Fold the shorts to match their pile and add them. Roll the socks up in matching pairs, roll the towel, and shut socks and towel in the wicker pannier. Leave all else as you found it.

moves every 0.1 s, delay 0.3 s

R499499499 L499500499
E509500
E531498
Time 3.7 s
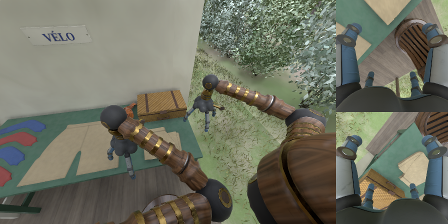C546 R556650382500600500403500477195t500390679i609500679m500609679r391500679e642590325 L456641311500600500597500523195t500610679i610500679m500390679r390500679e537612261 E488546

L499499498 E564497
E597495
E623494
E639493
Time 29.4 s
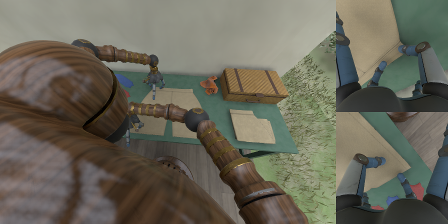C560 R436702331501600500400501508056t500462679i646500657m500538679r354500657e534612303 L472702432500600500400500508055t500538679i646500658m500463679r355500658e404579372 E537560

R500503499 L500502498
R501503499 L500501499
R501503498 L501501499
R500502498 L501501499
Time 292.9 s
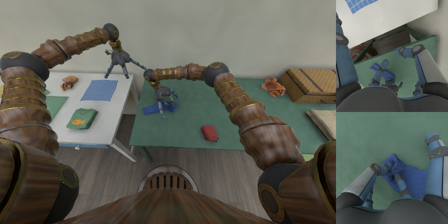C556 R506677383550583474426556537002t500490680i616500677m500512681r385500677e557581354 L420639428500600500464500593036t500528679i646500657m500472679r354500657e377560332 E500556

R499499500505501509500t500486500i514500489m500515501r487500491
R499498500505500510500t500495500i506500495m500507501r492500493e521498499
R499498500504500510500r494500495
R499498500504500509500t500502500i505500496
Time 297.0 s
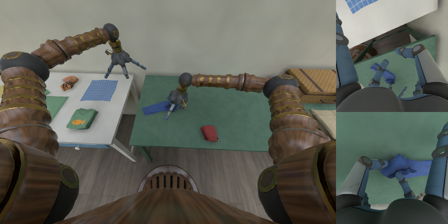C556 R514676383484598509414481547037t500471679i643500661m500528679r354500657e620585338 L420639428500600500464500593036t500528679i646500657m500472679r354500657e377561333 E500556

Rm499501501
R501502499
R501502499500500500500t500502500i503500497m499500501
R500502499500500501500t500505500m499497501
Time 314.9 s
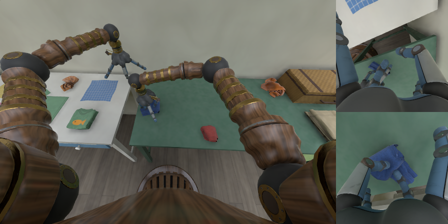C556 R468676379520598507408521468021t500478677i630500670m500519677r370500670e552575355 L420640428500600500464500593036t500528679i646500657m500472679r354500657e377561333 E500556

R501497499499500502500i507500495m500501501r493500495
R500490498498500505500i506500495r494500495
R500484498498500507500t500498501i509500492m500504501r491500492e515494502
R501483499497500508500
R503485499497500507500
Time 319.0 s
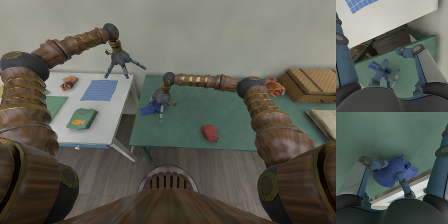C556 R479679381467594494407467484039t500471679i646500658m500530679r354500658e597593346 L420639428500600500464500593036t500528679i646500657m500472679r354500657e377560333 E500556

R498501499499500507500m500494499
R498501499499500507500t500505500m500494499
R499501498499500508500t500505500m500494499
R499501498499500509500t500505500
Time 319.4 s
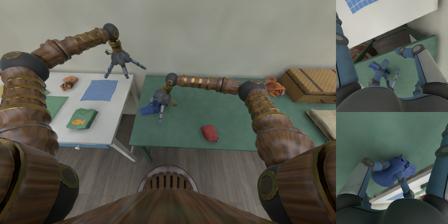C556 R478680381459591492410458485026t500478679i646500658m500524679r354500658e600596344 L420639428500600500464500593036t500528679i646500657m500472679r354500657e377560333 E500556

R499501499499500509500t500505500m500494500
R498501499499500507500t500506500m500498499
R498502499t500506499
R497502498t500503498m500493497
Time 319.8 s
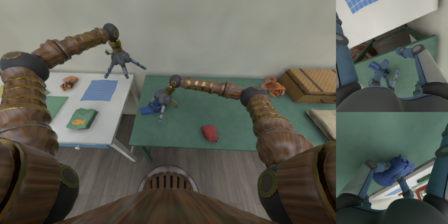C556 R477680381450586491415449485019t500482679i646500658m500521680r354500658e604602340 L420639428500600500464500593036t500528679i646500657m500472679r354500657e377560333 E500556

R497502498t500504497i499500501m500487495r501500501
R498502498t500507495i494500505m500482492r505500505
Ri492500507m500482491r509500508
Ri492500507
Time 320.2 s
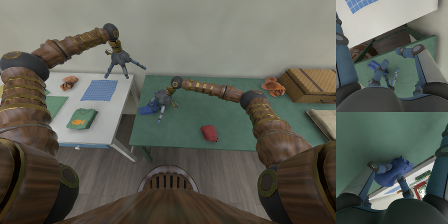C556 R476680381445583490418444486016t500486679i646500658m500522681r354500658e606606338 L420639428500600500464500593036t500528679i646500657m500472679r354500657e377560333 E500556

Ri492500506r508500506
R500501499i492500506r508500506
Ri492500505r508500506
Ri493500505r507500505
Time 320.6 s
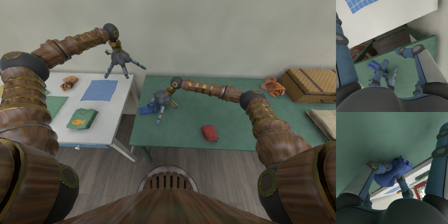C556 R475680380445583490419444486013t500487678i638500664m500519680r362500665e605607338 L420639428500600500464500593036t500528679i646500657m500472679r354500657e377560333 E500556

R500500498i494500504r503500502
R499497498501500494500i495500503
R497493498502500488500i499500500
R496491498503499485500i499500500e474467523
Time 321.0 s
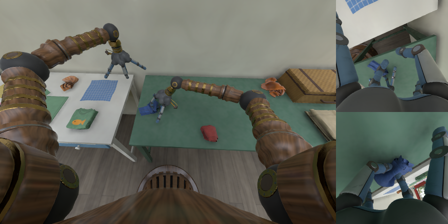C556 R475680381445583490419444486012t500487678i629500671m500519680r371500671e605607338 L420639428500600500464500593036t500528679i646500657m500472679r354500657e377560333 E500556

R495491498503499484500i498500501
R495490498503499484500t500507496i495500503
R495490497503499484500
R495490498503498484500
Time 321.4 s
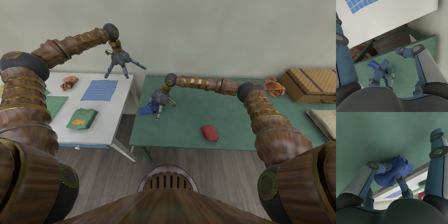C556 R474678380459591493411458484011t500487678i626500673m500517679r373500673e600598344 L420639428500600500464500593036t500528679i646500657m500472679r354500657e377560333 E500556

R494490497503498485500m500487493
R494489496503497485500e459474512
R493488496503496485500
R492488496504495486500
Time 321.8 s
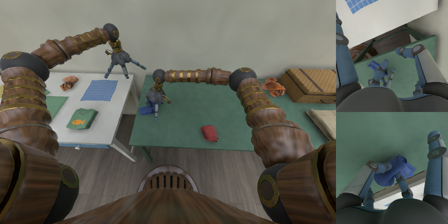C556 R473675380481598496404481480011t500486678i621500675m500516679r373500673e586586351 L420639428500600500464500593036t500528679i646500657m500472679r354500657e377560333 E500556

R491490495504495486500
R491492495504496485500
R490493494504496485500
R490496493504494486500
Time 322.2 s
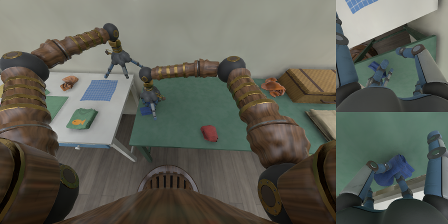C556 R470670378503600501404503474011t500486678i621500675m500516679r373500673e570575355 L420639428500600500464500593036t500528679i646500657m500472679r354500657e377560332 E500556

R490499494505493487500
R488501493505493487500e455495493
R488502492505493487500
R487503492505493488500
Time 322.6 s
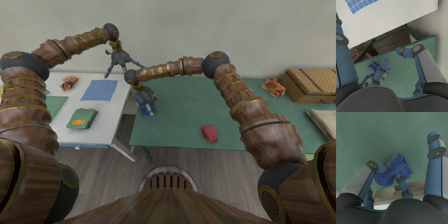C556 R466668376523597508409525467010t500486678i621500675m500516679r373500673e551570355 L420639428500600500464500593036t500528679i646500657m500472679r354500657e377560333 E500556

R488505492505493489500
R489506493505495490500
R491509493505497492500
R491512494504498493500
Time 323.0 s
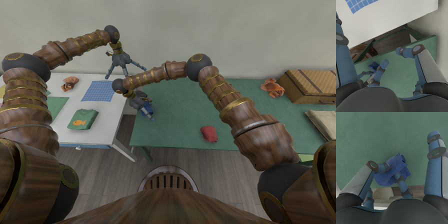C556 R461671374539590519419543461010t500486678i621500675m499516678r373500673e533571351 L420641428500600500464500593036t500528679i646500657m500472679r354500657e377561333 E500556

R491513495504499493500
R495509496503499495500
hold
hold
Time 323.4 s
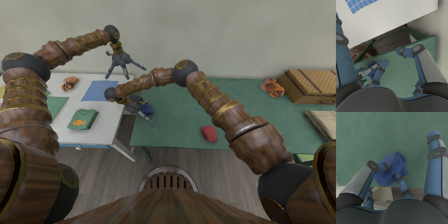C556 R457676372549583526427555460010t500486678i621500675m499515678r373500673e520574346 L420641428500600500464500593036t500528679i646500657m500472679r354500657e377561333 E500556

hold
R501499499
hold
hold
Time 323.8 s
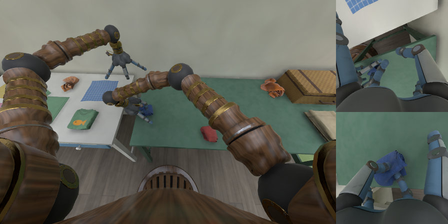C556 R456677371551581528429559461010t500486679i621500675m499515678r373500673e515576344 L421641428500600500464500593036t500528679i646500657m500472679r354500657e378561333 E500556

hold
hold
R503497500498500504500t500507496i502500499m501490494r496500497
R504496500496500508500t500501498i511500493m501497497r490500493
R503497500495500510500t500493500i514500491m501506500r483500487
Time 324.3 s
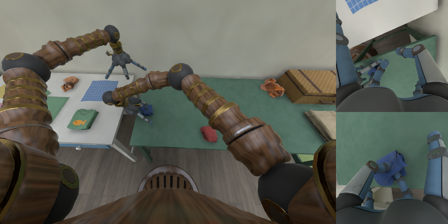C556 R456677371551581528429558461010t500486679i621500675m499515678r373500673e515576344 L420641428500600500464500593036t500528679i646500657m500472679r354500657e378561333 E500556

R501499499495500510500t500490500i520500485m501509501
R499498498495500509500t500491500i517500487m500509501
R499498498495500509500t500494501r491500492
R499498498495500510500t500496500m500502500r495500496
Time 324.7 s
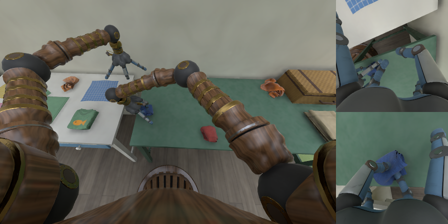C556 R457677371543587524424550458015t500483678i629500670m500517678r367500668e523575347 L421641428500600500464500593036t500528679i646500657m500472679r354500657e378561333 E500556

R500499498495501510500t500500501r495500496
R500498498495500509500t500502500r497500497e519503504
R499498498495500509500t500503499i499500501m500497499r499500499
R498498498496500508500t500506497i497500503m500491496r502500501
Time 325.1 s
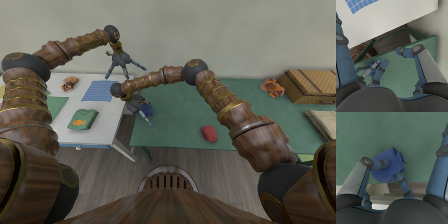C556 R455676371531594517418535455033t500473679i646500658m500525679r357500660e532575351 L420641428500600500464500593036t500528679i646500657m500472679r354500657e377561333 E500556

R499500498497500506500t500506497i492500507m500490496r506500505
R499499498498500504500t500504498i491500507m500494497r508500506
R499499498t500501500i491500507m500499500r505500504
Rt500499501m500502501r501500501
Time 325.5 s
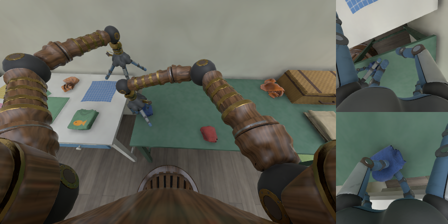C556 R454677370520597511414523454029t500475679i646500658m500524678r357500660e540577352 L420642428500600500464500593036t500528679i646500657m500472679r354500657e377562333 E500556

Rt500498501i495500503m500503502r496500497
Ri498500501r495500496
Rm500502501r495500496
Rt500499501i504500497m500502501r494500495
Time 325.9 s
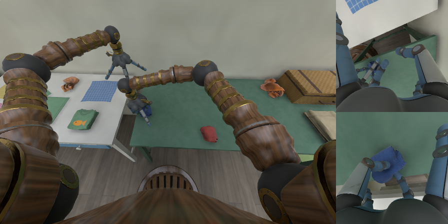C556 R453677370516598508414518453020t500479677i635500666m500518676r367500669e542578353 L420642428500600500464500593036t500528679i646500657m500472679r354500657e377562333 E500556

Ri505500496r493500494
R500492498499500502500i506500496r493500494
R498479497497500506500i505500496r493500494e514494503
R502470499496500509500i504500497r493500494e524489505
R510468504496500509500i503500497e530490505
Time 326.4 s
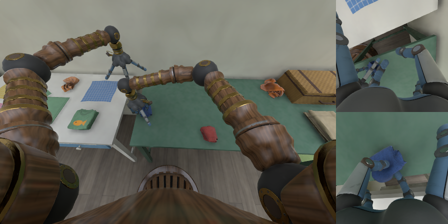C556 R453677370515598508414517453026t500476679i636500665m500521678r364500666e542578353 L420642428500600500464500593036t500528679i646500657m500472679r354500657e377562333 E500556

R516471507496501507500t500499500i506500495m500503501r493500493e532493503
R520475508497502505500r493500494e529494502
R522478508498503503500e527494501
R523481508499504502500r496500497e522492501
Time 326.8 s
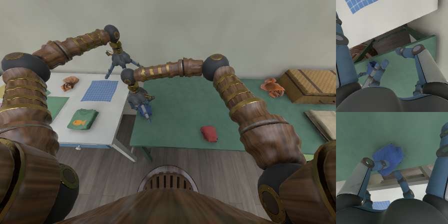C556 R455664370504600503412505452026t500476679i641500661m500522678r361500663e552573355 L420641428500600500464500593036t500528679i646500657m500472679r354500657e377561333 E500556

R525482508499506500500r497500497e521491500
R527483507500506500500
R529484507500506500500
R532487508500506500500
